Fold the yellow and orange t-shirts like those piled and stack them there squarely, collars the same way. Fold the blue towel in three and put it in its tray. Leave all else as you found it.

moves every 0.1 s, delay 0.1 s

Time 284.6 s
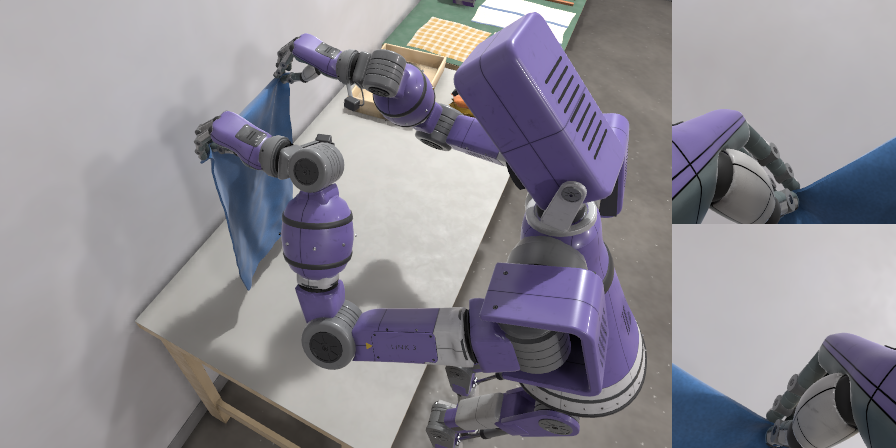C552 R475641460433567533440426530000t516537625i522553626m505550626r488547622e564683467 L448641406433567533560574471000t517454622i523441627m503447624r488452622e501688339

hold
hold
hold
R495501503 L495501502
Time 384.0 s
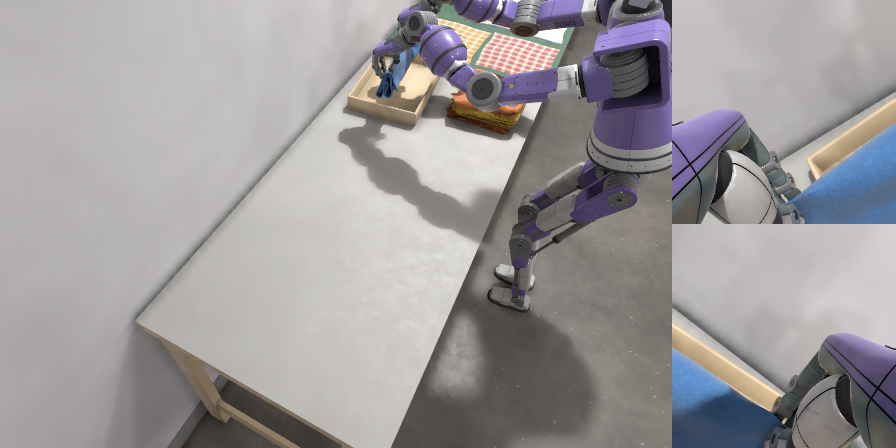C552 R568725640500600500409500542004t515531624i522550626m504550627r487548622e662697623 L545725592500600500591500458005t516471625i522451625m504452625r488452622e606694519

B498479500
B498481500
B498482500
B499484500
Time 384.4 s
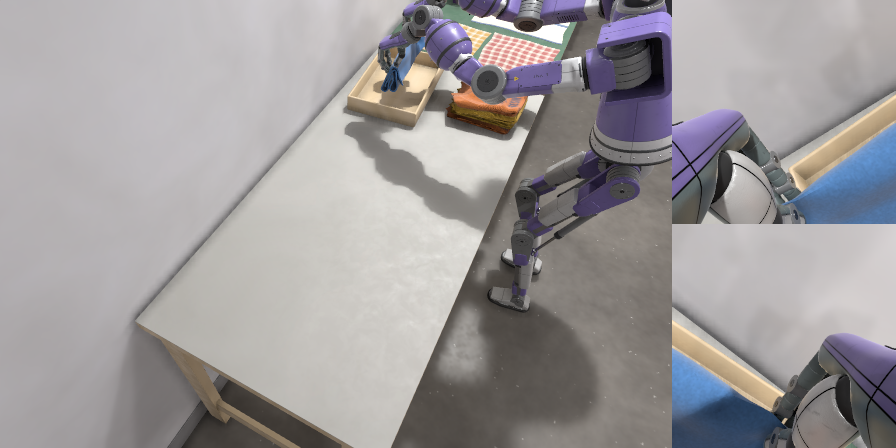C552 R572725647500600500409500542004t515531624i522550626m504550627r487548622e666697631 L549725599500600500591500458005t516471625i522451625m504452625r488452622e611694527

B499485499
B499487499
B499489500
B499491500
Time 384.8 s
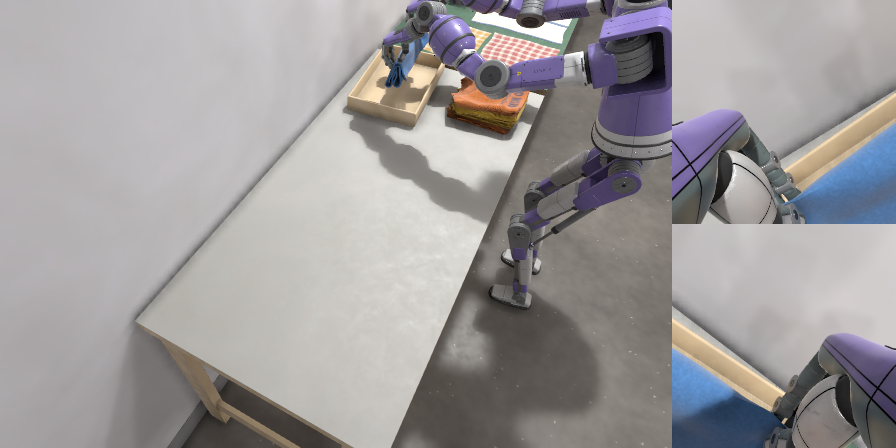C552 R575725652500600500409500542004t515531624i522550626m504550627r487548622e669697636 L553725605500600500590500457005t516470625i522451625m504452625r488452622e614694532

B499492500
B500494500
B500495500
hold
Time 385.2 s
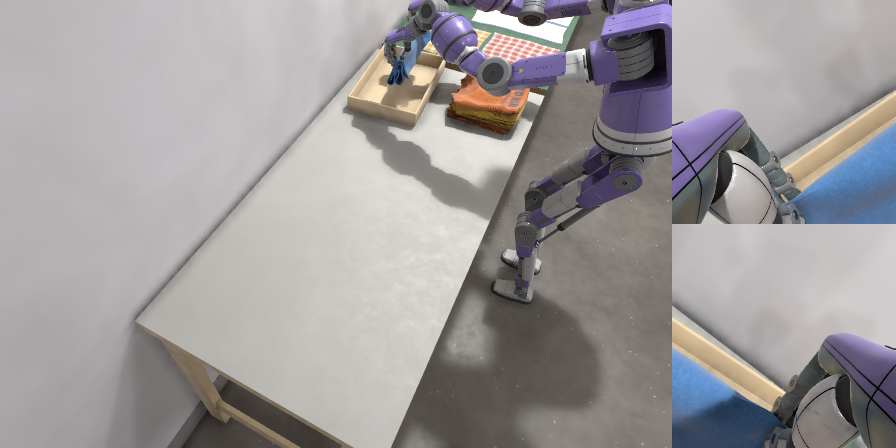C552 R577725655500600500409500542004t515531624i522550626m504550627r487548622e671697638 L554725607500600500590500457005t516470625i522451625m504452625r488452622e615694534

hold
hold
hold
hold
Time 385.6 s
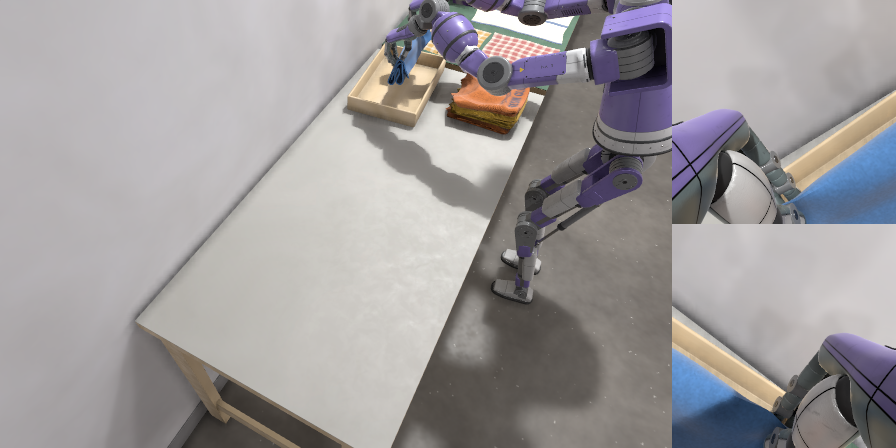C552 R577725655500600500409500542004t515531624i522550626m504550627r487548622e671697638 L554725607500600500590500457005t516470625i522451625m504452625r488452622e615694534

hold
hold
R499503501 L499503500
R498508502 L499508501
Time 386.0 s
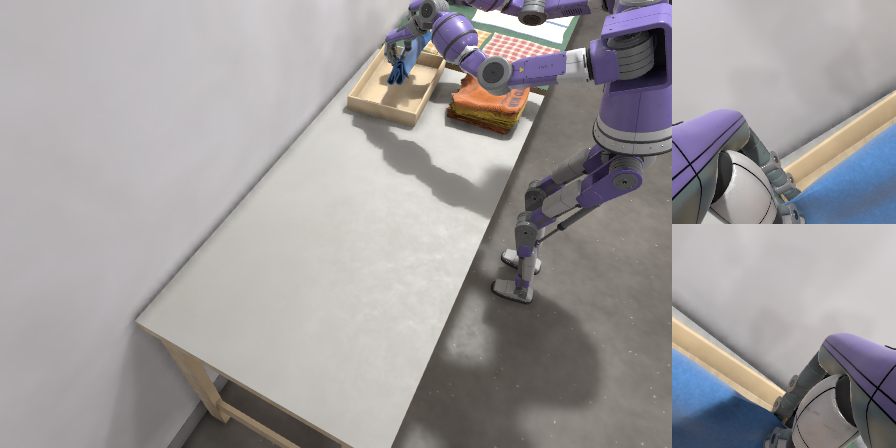C552 R577725655500600500409500542004t515531624i522550626m504550627r487548622e671697638 L554725607500600500590500457005t516470625i522451625m504452625r488452622e616694534

R497513503 L498513503
R497517504 L497517504
R497520503 L497521503
R497522503500499500500 L497523502500499500500
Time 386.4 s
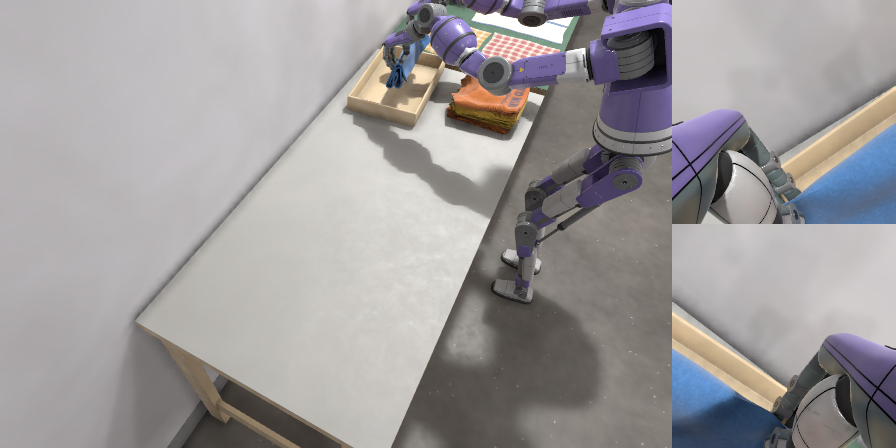C552 R576731657500600500409500542004t515531624i522550626m504550627r487548622e671698637 L553731609500600500590500457005t516470625i522451625m504452625r488452622e617695536

R497524502 L498524501
R498524501 L498524501
R499524501 L499524501
R500524501 L499523501
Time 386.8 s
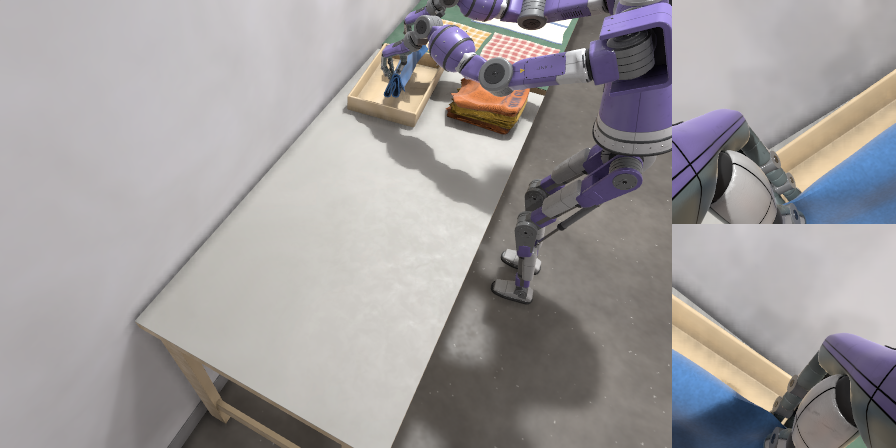C552 R575741657500600500409500541004t515531624i522550626m504550627r487548622e670700634 L552741609500600500591500458005t516471625i522451625m504452625r488452622e619697538

R500522501 L499522500
R499519500 L499519500
R500515500 L500515500
R500511500 L500510500
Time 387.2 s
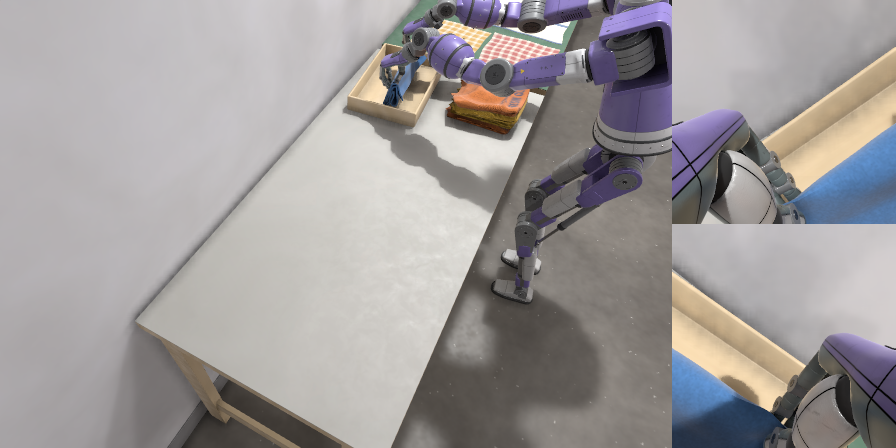C552 R574750657500600500409500541004t515531624i522550626m504550627r487548622e670701632 L552751610500600500591500458005t516471625i522451625m504452625r488452622e621699540

R500508500 L500508500
R500508500 L500508500
R500508500 L500508499
R500507500 L500507499
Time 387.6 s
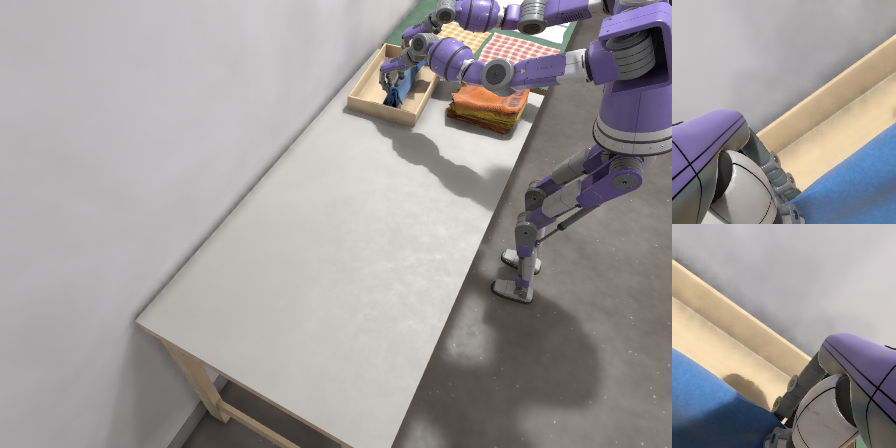C552 R574754658500600500409500542004t515531624i522550626m504550627r487548622e669701632 L552754610500600500591500458005t516471625i522451625m504452625r488452622e622699541

R500506500 L500507500
R500506500 L500507500
R500507500 L500506500
R500507500 L500506500
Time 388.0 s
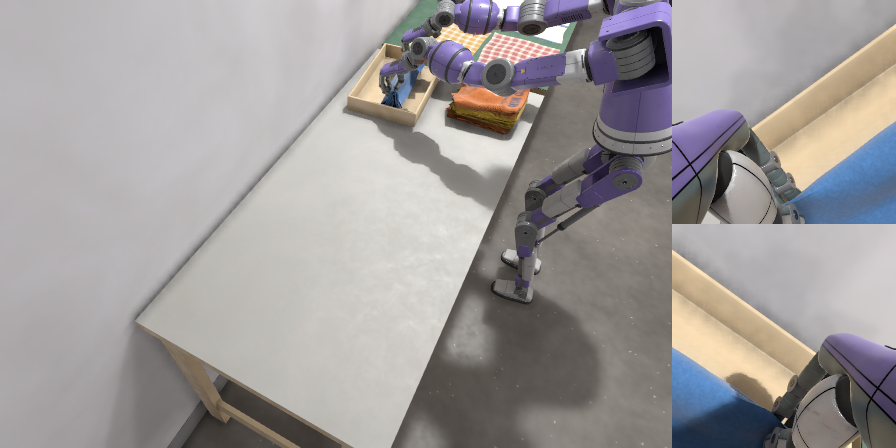C552 R574757658500600500409500542004t515531624i522550626m504550627r487548622e669702631 L552757609500600500591500458005t516471625i522451625m504452625r488452622e622700542

R501507501 L500507500
R500506501 L499506500
R500505500 L499505500
R500504500 L500504500
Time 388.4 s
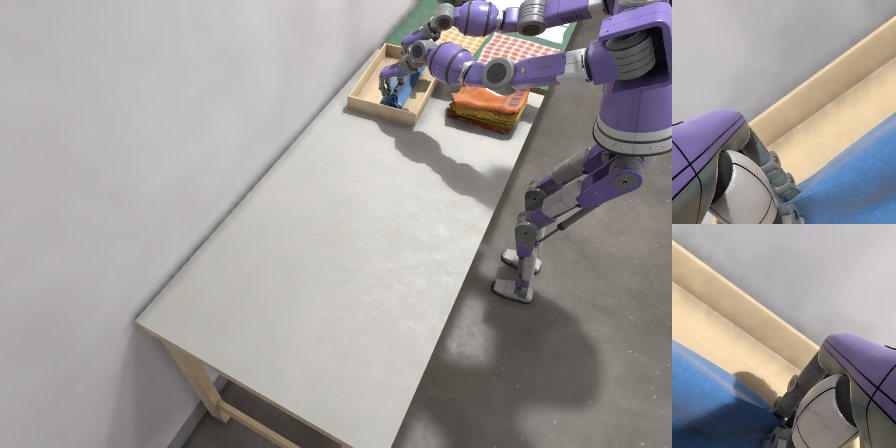C552 R574760658500600500409500541004t515531624i522550626m504550627r487548622e668701630 L552760610500600500591500458005t516471625i522451625m504452625r488452622e623699543

R500504500 L500504500
R500502500 L500503500
hold
hold
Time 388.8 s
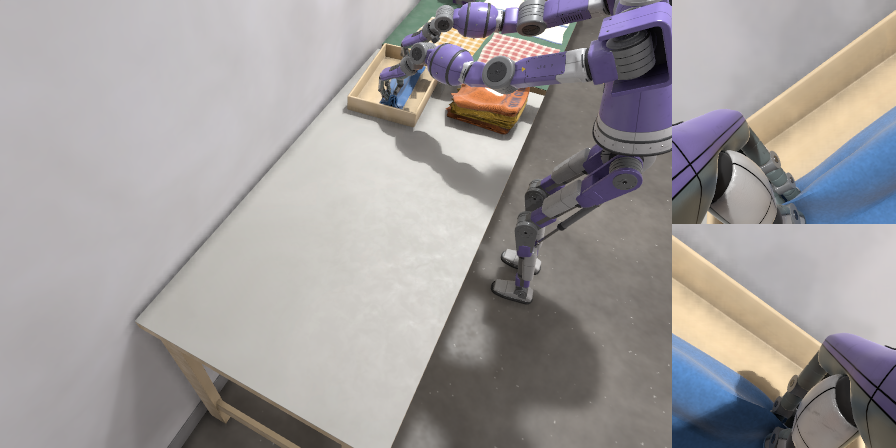C552 R574761658500600500409500541004t515531624i522550626m504550627r487548622e668701630 L552761610500600500591500458005t516471625i522451625m504452625r488452622e623699544

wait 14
R500502500 L500502499
R500504500 L500504499
R500506500 L500506500
R500506500 L500506500
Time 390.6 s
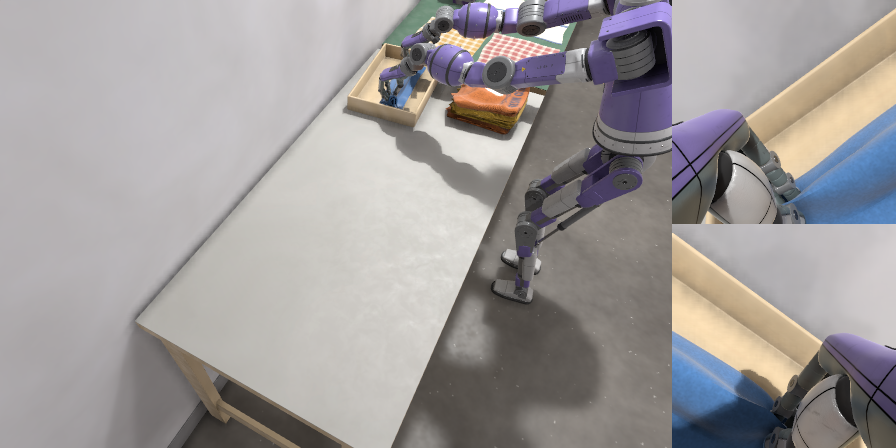C552 R574762657500600500409500541004t515531624i522550626m504550627r487548622e668701629 L552762609500600500591500458005t516471625i522451625m504452625r488452622e623699544

R500506501 L500506500
R500505501 L500506499
R501505500 L500505500
R501505500 L500505500
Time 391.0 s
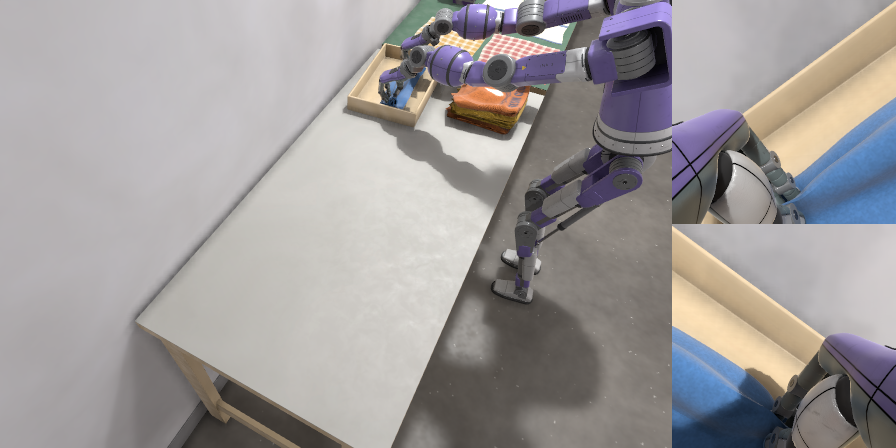C552 R574764657500600500409500542004t515531624i522550626m504550627r487548622e667701628 L552764610500600500591500458005t516471625i522451625m504452625r488452622e624698546

R500505501 L500505499
R500505501 L500506499
R501505501
hold
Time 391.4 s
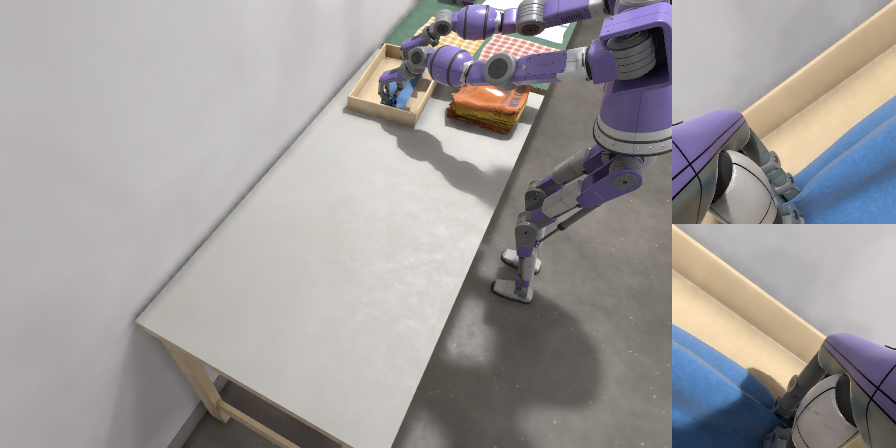C552 R574765657500600500409500541004t515531624i522550626m504550627r488548622e666700628 L552765610500600500591500458005t516471625i522451625m504452625r488452621e624698546

hold
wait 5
R501503501t506544478i496475486m502487491r500502500 L500503499t505454477i496524487m501512493r499498501
R501502501t502523492i499497498m500504498r499515502 L500502499t502475491i499503498m500494499r498486502
R501502501t500492500i500522501m500525500r499527502 L500502499t499506499i500475502m500474501r499470501
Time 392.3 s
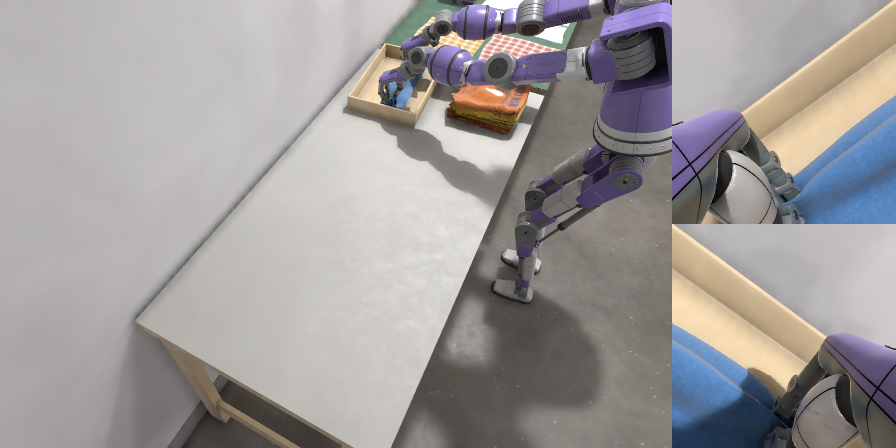C552 R574765657500600500409500541004t515531624i522551626m502550626r487549622e667701628 L552764610500600500591500458005t516471625i522450625m504451625r487451622e624698546

Rt500476500i500533500m501533500r499533499 Lt499521500i500467500m500469501r500468500
R500501501t500472500i498527498m502528498r501524498 Lt499526499i499469498m500475499r502475498
Rt500475499i498523496m502518498 Lt499524499i498477496m500479498r501487498
Rt500486498i499508498m501505499r501504499 Lt499514498i499492498m500492499r501496499
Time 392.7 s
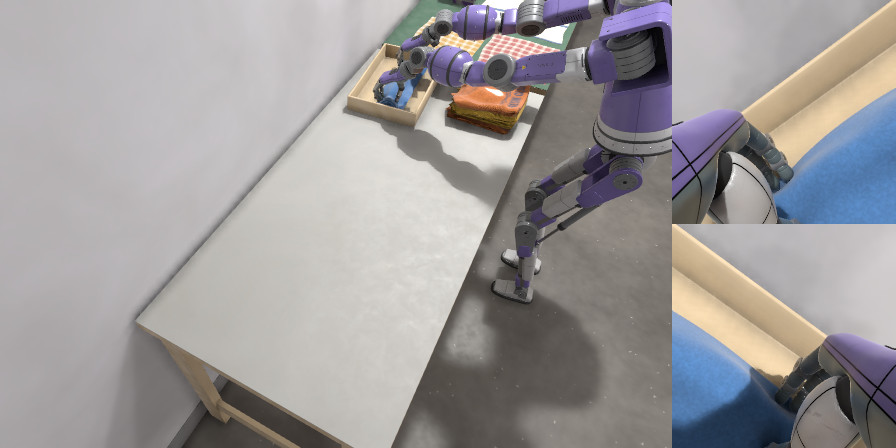C552 R574765658500600500409500542057t515510624i521582626m504583625r487583622e667701628 L552765609500600500591500458057t515490624i521417625m504420625r487417622e624699546

Rt500499500i501501500m500500501 Lt500501500i500501500m500498500
Rt500506501i501494502m499499501r500499500 Lt500494501i501506502m500502501r500502500
Rt501524500i500485501m500495500r500495500 Lt501476500i500515501m500506500r500505500
Rt500502501i500499501m500499500r500501500 Lt503461494i500522498m500511499r500505500
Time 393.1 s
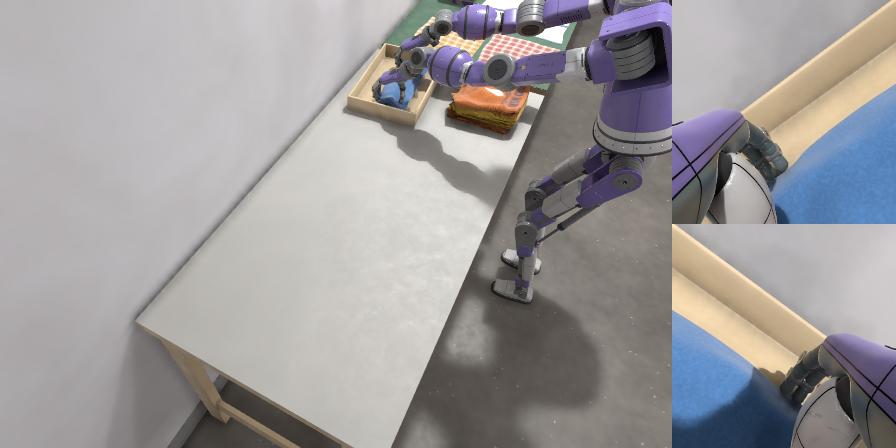C552 R574765658500600500409500542063t515507624i521584625m504586626r488584622e667701628 L552765609500600500591500458063t515493624i521416625m504415625r488415621e624699546

Rt500506500i500496500m500496500r500499500 Lt503463491i499522496m500512498r500506500
Rt501516497i500489498m500490499r500494500 Lt502479494i500515497m500513498r500510500
Rt501522496i500484498r500490500 Lt500497500i500508499m500509500r500514500
Rt500513498i500490499r500490500 Lt499504502i500505500m500505501
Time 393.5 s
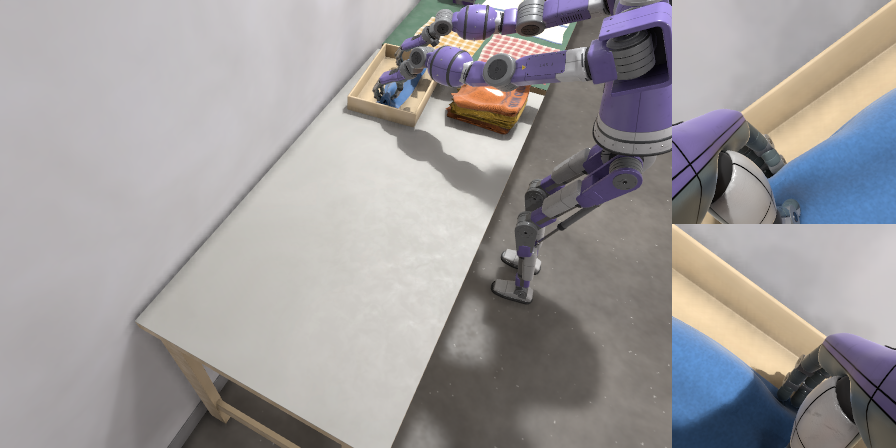C552 R574765658500600500409500542037t516523623i521573625m504578625r488579622e667701628 L552765610500600500591500458017t517462620i521433624m504429623r488425621e624698546

Rt500503500i500496500m500495500r500490500 Lt499504502m500503501r500509500
Rt499498501m500496500r500492500 Lt499503501i500503500m500503500r500506500
Rt499497501r500494500 Lt499503501m500502500
Rm500498500r500495500 Lr500503500
